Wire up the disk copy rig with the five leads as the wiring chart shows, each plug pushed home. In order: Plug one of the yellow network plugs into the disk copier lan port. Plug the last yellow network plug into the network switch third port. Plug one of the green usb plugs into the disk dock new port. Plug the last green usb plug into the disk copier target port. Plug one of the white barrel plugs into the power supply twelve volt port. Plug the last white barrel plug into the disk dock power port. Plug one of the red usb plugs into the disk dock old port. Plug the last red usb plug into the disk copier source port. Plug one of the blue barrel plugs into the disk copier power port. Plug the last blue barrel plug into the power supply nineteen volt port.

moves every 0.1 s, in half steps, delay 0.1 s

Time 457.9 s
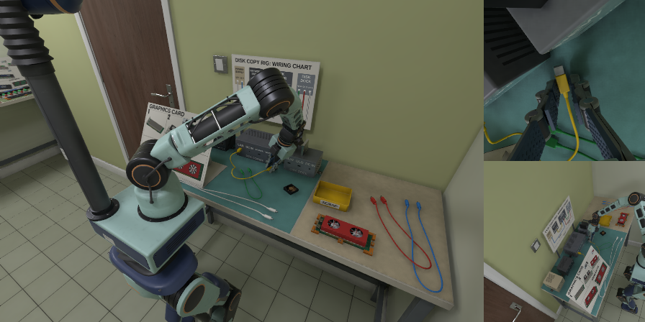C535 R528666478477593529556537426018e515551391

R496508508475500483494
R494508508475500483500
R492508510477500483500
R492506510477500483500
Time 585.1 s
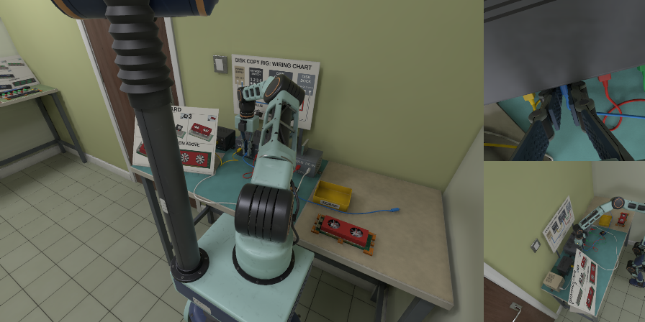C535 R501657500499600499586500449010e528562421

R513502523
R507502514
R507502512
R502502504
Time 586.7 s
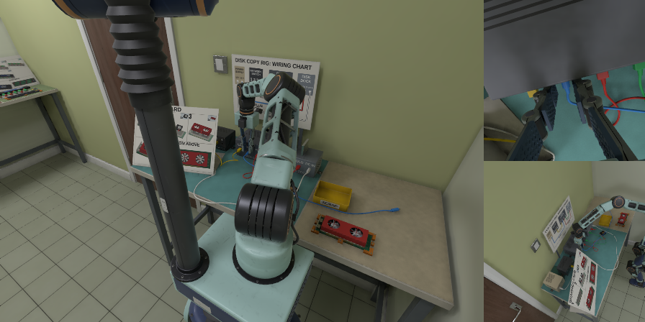C535 R502652501500600500586500449023e528560420

R502462490500502500500
R511454484500504500497
R529450473500506500500
R546454464498508502500
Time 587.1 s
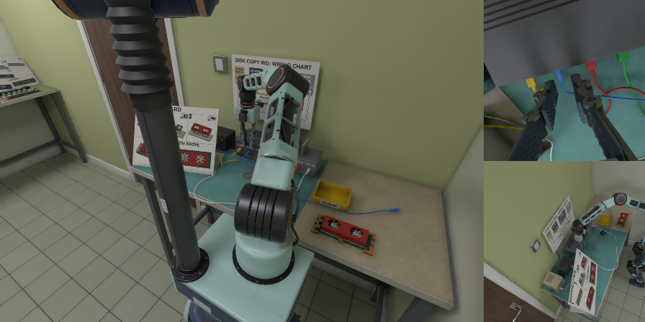C535 R503644498501600501585500447021e529555417

R566466455498512502500
R583478448498514500500e554456449
R595490442500516500500
R601496439500516500500
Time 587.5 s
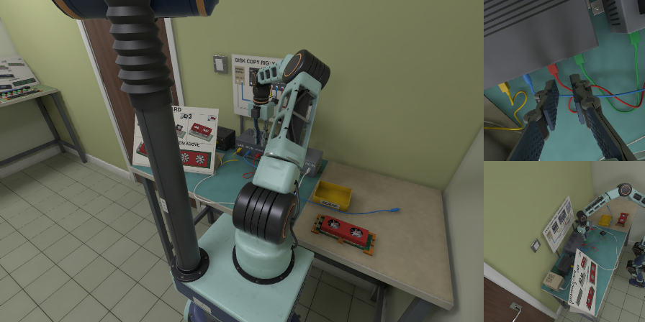C535 R519637488500600501579500439020e539544407

R605500437498516500500
R605500437498516500500e547474442
R607500437498518500500
R605500437498516500500
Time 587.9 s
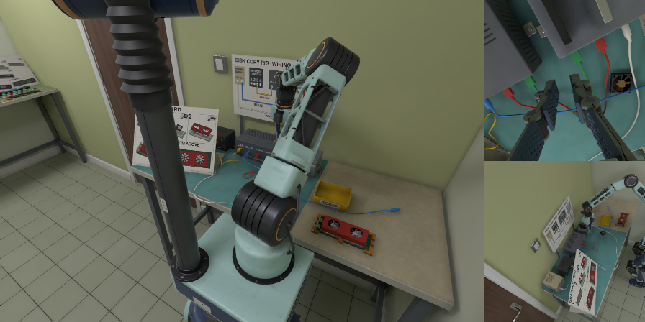C535 R541637474500600501571500430020e549536394

R603500437498516500500
R603500439498516500500
R605500437498518500500e534490450
R605500435498518500500e534494450
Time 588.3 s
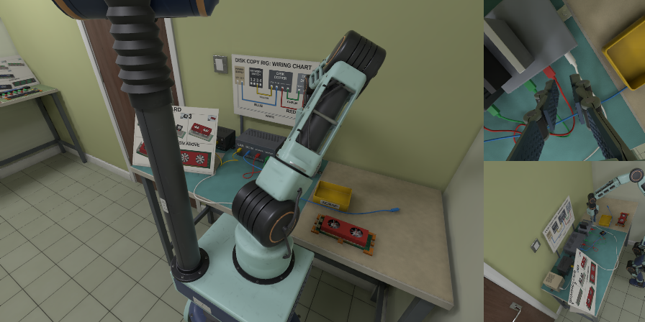C535 R564637461500600500562500422020e556531382

R605500437500516500500e530496453
R605500439500516500500e526500457
R605500437498516500500e526502461
R603500437498516500500e526506463
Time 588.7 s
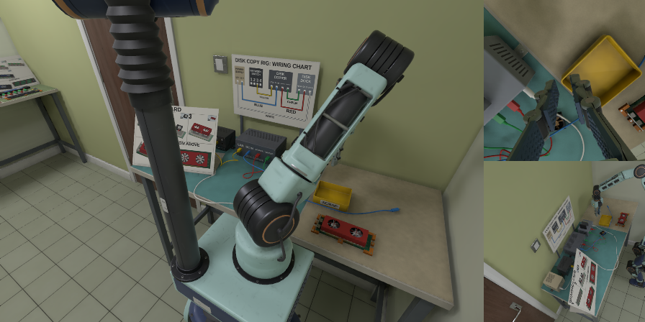C535 R587637447500600500551501414020e563531371

R605500437500518498500e528510465
R605500437500518498500e528512467
R603500439500516500500e529516471
R603502439498516500500e531522475
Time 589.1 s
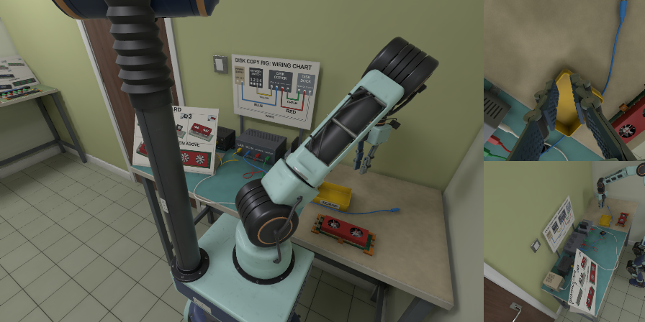C535 R609637433500600500540500408020e569533363

R603502437498516498500e531526477
R599504441500516498500e531526479
R587512446500514500500e531530485
R572522457500512500500e529532489
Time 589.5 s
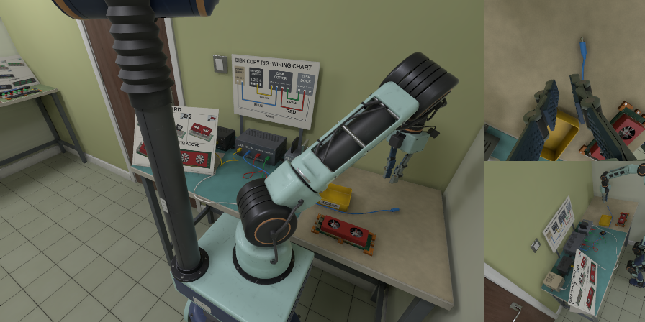C535 R631637420499600500529500404020e576538358

R554532468498510498500e524530495
R537538478498508498500
R519542489500504498500
R508540496
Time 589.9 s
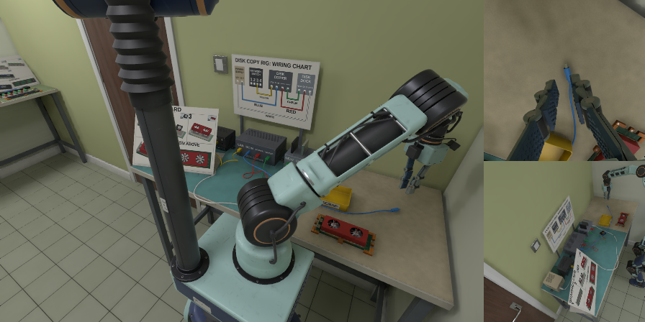C535 R642645414499600499522500403020e582545357

R502530498
R500520500
hold
hold
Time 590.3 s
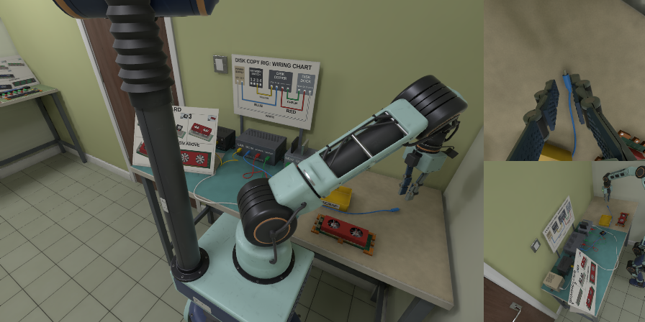C535 R642651414500600500522500403020e584548357

hold
R496508500
R492518500
R486534497
R482544495500498500500
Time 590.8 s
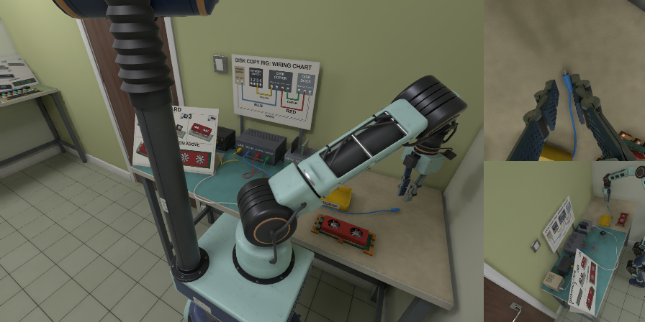C535 R641652414500600500522500403020e584548357

R480548495
R482548495
R488540497
R494530498500498500500
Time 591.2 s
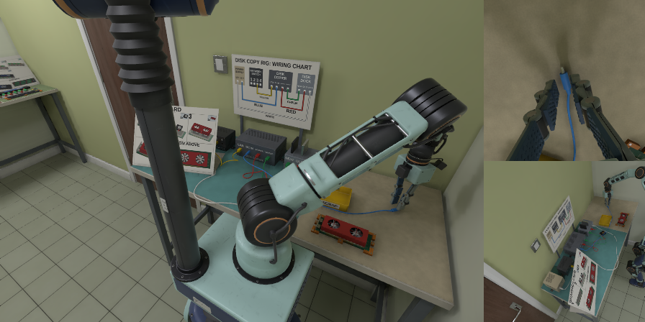C535 R637662413500600500523500403020e585549357

R498520500
R500512500
R500506500
R500504500500500500480
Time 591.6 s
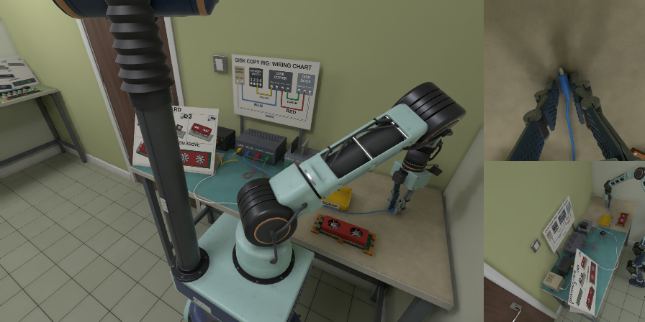C535 R637667412500600500524500403020e585551358

hold
hold
hold
hold
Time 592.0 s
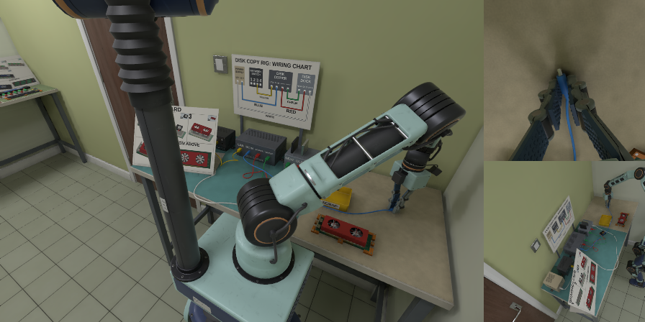C535 R636667413500600500524500403011e585551358

hold
hold
hold
R498490498e498496492
R494474500500498500500
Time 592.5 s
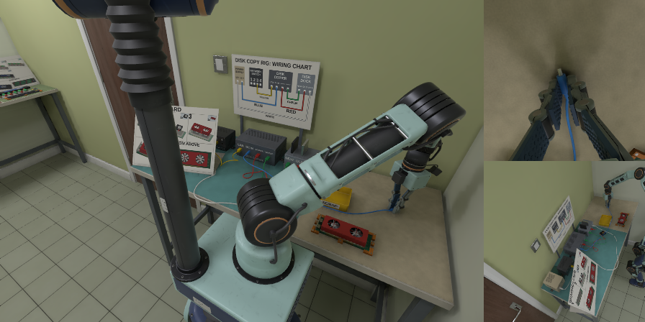C535 R636667413500600500524500403010e585551358

R488452497500496500500
R478436495500494500500
R466418490500490500500
R459404484500488502500
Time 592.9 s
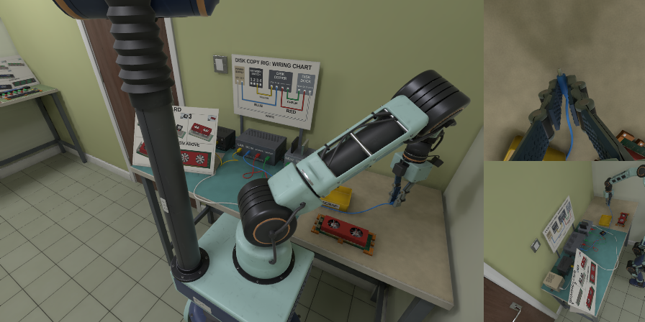C535 R633656412500600500527500404010e582545355

R449396482500486502500e448432463
R443396479498484502500e442434461
R441398479498484502500
R443402481500484502500
